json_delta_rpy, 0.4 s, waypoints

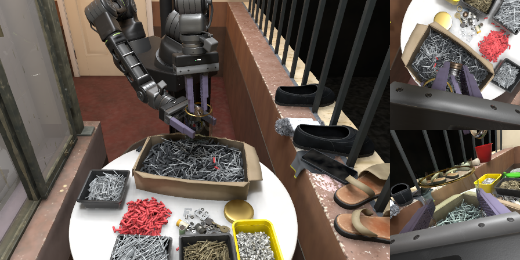R 282 518 868, -3 99 -12, 100 3 0, 89. L 349 561 987, 9 16 -98, 87 -49 -1, 25. Camera 870 1059 1397, -59 -58 -56, -70 71 1

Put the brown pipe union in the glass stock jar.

{"right": {"position": {"x": -0.2, "y": -0.2, "z": 0.6}, "rotation": {"roll": 0.0, "pitch": 0.0, "yaw": -0.1}, "grip": 0.72}, "left": {"position": {"x": -69.7, "y": -64.5, "z": -1.5}, "rotation": {"roll": -2.4, "pitch": 1.1, "yaw": -10.8}, "grip": 0.20}}
